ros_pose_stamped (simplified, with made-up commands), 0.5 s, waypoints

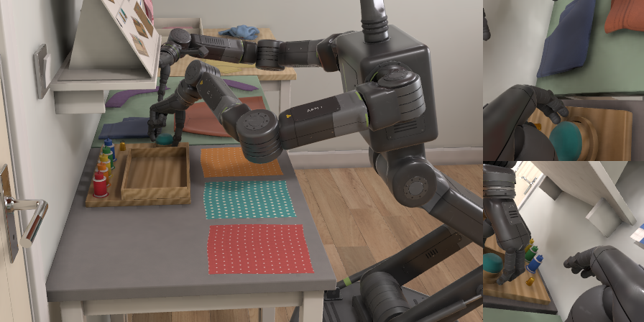R 641 -260 909, 27 50 -82, 39 72 57, 96, tips 15 -12 123, 21 106 124, 4 106 125, -13 107 122, -28 104 102. L 608 -99 820, 24 20 -95, -66 75 -1, 64, tips 15 -6 125, 23 -86 126, 7 -84 126, -10 -41 58, -22 -40 53. Base. Camera 580 1683 1478, -9 -92 -38, -99 10 0
right_pose: {position: {x: 0.6414, y: -0.2595, z: 0.9088}, orientation: {x: 0.236, y: 0.924, z: 0.291, w: 0.073}}
right_gripper: {position: 0.0960}
right_thumb: {thumb_x: 0.0150, thumb_y: -0.0121, thumb_z: 0.1231}
right_index: {index_x: 0.0211, index_y: 0.1057, index_z: 0.1242}
right_middle: {middle_x: 0.0040, middle_y: 0.1063, middle_z: 0.1253}
right_ring: {ring_x: -0.0125, ring_y: 0.1067, ring_z: 0.1216}
right_little: {little_x: -0.0282, little_y: 0.1044, little_z: 0.1022}
left_pose: {position: {x: 0.6077, y: -0.0987, z: 0.8202}, orientation: {x: -0.347, y: 0.925, z: 0.052, w: 0.147}}
left_gripper: {position: 0.0638}
left_thumb: {thumb_x: 0.0152, thumb_y: -0.0060, thumb_z: 0.1247}
left_index: {index_x: 0.0231, index_y: -0.0859, index_z: 0.1255}
left_middle: {middle_x: 0.0066, middle_y: -0.0836, middle_z: 0.1256}
left_ring: {ring_x: -0.0100, ring_y: -0.0411, ring_z: 0.0585}
left_little: {little_x: -0.0218, little_y: -0.0401, little_z: 0.0533}
base: {forward: 0.0000, left: 0.0000, turn_left: 0.000}

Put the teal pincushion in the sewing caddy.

right_pose: {position: {x: 0.6410, y: -0.2595, z: 0.9093}, orientation: {x: 0.236, y: 0.924, z: 0.290, w: 0.074}}
right_thumb: {thumb_x: 0.0149, thumb_y: -0.0120, thumb_z: 0.1231}
left_pose: {position: {x: 0.6077, y: -0.0987, z: 0.8207}, orientation: {x: -0.347, y: 0.925, z: 0.053, w: 0.148}}
left_gripper: {position: 0.0624}
left_thumb: {thumb_x: 0.0152, thumb_y: -0.0080, thumb_z: 0.1247}
left_index: {index_x: 0.0241, index_y: -0.0860, index_z: 0.1255}
left_middle: {middle_x: 0.0066, middle_y: -0.0856, middle_z: 0.1255}
left_ring: {ring_x: -0.0099, ring_y: -0.0400, ring_z: 0.0661}
left_little: {little_x: -0.0215, little_y: -0.0391, little_z: 0.0582}
